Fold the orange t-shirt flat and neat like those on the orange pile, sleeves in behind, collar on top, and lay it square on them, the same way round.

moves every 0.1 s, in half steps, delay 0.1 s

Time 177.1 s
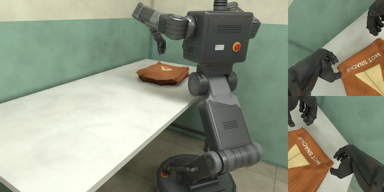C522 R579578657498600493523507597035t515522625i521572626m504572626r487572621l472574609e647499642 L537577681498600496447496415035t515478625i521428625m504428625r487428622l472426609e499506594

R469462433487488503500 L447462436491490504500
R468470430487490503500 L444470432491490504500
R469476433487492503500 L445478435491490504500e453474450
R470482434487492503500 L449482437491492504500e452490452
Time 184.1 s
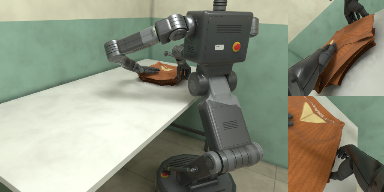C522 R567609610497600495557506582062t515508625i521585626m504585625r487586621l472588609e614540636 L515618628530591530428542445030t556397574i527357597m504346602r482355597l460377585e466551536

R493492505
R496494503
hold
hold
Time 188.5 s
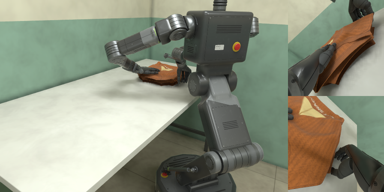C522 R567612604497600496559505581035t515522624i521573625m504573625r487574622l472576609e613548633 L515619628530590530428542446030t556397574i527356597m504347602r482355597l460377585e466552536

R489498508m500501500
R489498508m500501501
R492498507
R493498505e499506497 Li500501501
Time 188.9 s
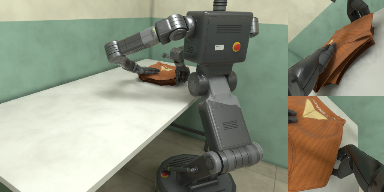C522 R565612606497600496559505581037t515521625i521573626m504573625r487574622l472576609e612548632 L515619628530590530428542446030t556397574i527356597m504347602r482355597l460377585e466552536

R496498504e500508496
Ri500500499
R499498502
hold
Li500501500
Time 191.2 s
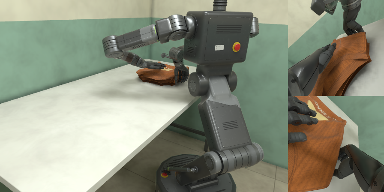C522 R564612607497600496559505581038t516520624i521573626m504573626r487574622l472576609e612550632 L525608623532590528422542454030t556397574i527356597m504346602r482355597l460377585e463546534

L545500478500514500500
Rt500501500i500501500 L544502479500514500500
L542502478500514500500
L534502481500512500500
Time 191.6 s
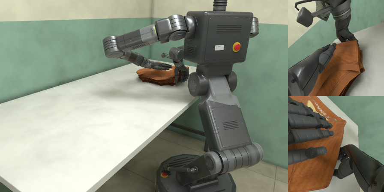C522 R564612607497600496559505581038t516520624i522573625m504573626r487574622l472576609e612549632 L534608618535590525418542462030t556397574i527356597m504346602r482355597l460377585e464546536

L530504484500512500500
Ri500501501 L521510488
L515516492
L510524494
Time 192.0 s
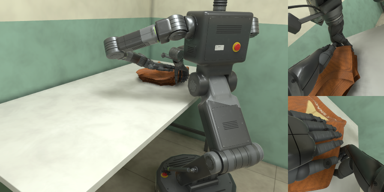C522 R564612607497600496559505581038t515521624i521573625m504573626r487574622l472576609e612549632 L540610614537590522415542468030t556397574i527356597m504346602r482355597l460377585e465549537

L509526496
L506526496
Ri499500500 L504524497
Ri499499500 L503516499
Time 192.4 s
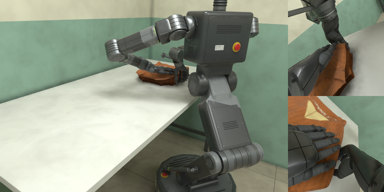C522 R564612607497600496559505581038t515521624i521574626m504573626r487574622l472576609e612549632 L542615614537590522415542468030t556397574i527356597m504346602r482355597l460377585e466551538

Rt500499500
hold
hold
Ri501500499
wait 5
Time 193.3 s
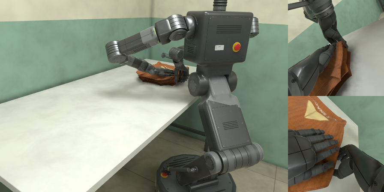C522 R564612607497600496559505581038t515520624i521573625m504573626r487574622l472576609e612549632 L542617613537590523415542468030t556397574i527356597m504346602r482355597l460377585e467553538

Ri500501501
hold
hold
Rt500501500
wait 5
Rt500499500
hold
Ri500500499
hold
L500500500
L500502500e500496504
L503506499
L503506499
Ri500500501 L503506499
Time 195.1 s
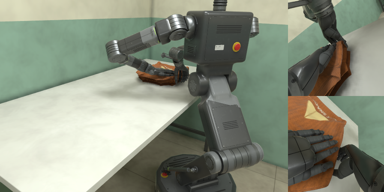C522 R564612607497600496559505581038t515520624i521573625m504573626r487574622l472576609e612549632 L542618613537590523415542468030t556397574i527356597m504346602r482355597l460377585e467552538

R503498499t501500500
hold
hold
R505498498
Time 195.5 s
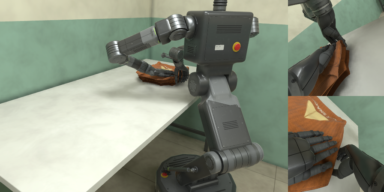C522 R564612607497600496559505581038t515520624i521573626m504573626r487574622l472576609e612549632 L542619613537590523415542468030t556397574i526356597m504346602r482355597l460377585e467553538

R512496495497496501500
R517494493497490501500
R522494491496488503500
R525494490496488503500
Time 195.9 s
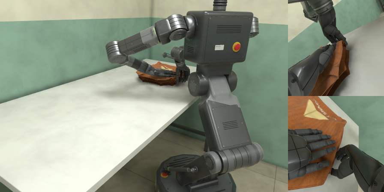C522 R567611605496600494554507584038t516520624i521573626m504573626r487574622l472576609e615549633 L542619613537590523415542468030t556397574i526356597m504346602r482355597l460377585e467553538

R522494491497490501500t499500500
R516494495499492502500
hold
hold
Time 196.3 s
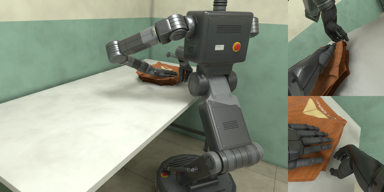C522 R570610604495600493549509587038t515520624i521573626m504573626r487574622l472576609e618548635 L542619613537590523415542468030t556397574i526356597m504346602r482355597l460377585e467553538

hold
R504484500497494501500t500497500i500503500m500503500r500503500l500503500 L502488501
R511468501495488502500t500498500m500502500r500502500l500502500 L501476503
R516458504495484502500t500493500i500507500m500507500r500507500l500506500e518466518 L501470503
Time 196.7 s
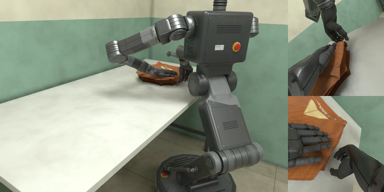C522 R570608604495599491546510588040t515519624i521574626m504574626r487575622l472577609e618548635 L542618614537590523415542468030t556397574i526356597m504346602r482355597l460377585e467553538

R520452505494482504500t500498500i500502500m500501500r500502500l500501500e521450521 L501470503
R521448508492480503500t500494500i500506500m500506500r500506500l500505500e527436527 L501472503
R524446510492478503500t500499500i500501500m500501500r500501500l500501500e531420527 L502478505
R529444514493476501500t500493500i500507500m500507500r500507500l500507500e540424522 L505482512
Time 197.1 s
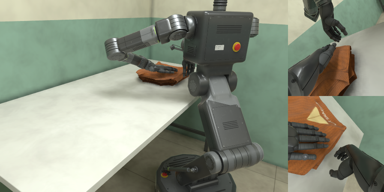C522 R574598606495599486534515593050t515515624i521580626m504579626r487580622l472582609e623538640 L541612614537590523415542468030t556397574i526356597m504346602r482355597l460377585e465549538

R532442516496474500500t501498500i500501500m500501500r500501500l500502500e547424519 L512484521499498502500
R535442520497472501500t501493500i500506500m500506500r500506500l500506500e557430515 L518488531
R538444523497472501500t500498500i500501500m500502500r500502500l501501500 L522488540499498502500
R540446527498474499500t500493500i500507500m500507500r500507500l501504499 L525490544499498502500
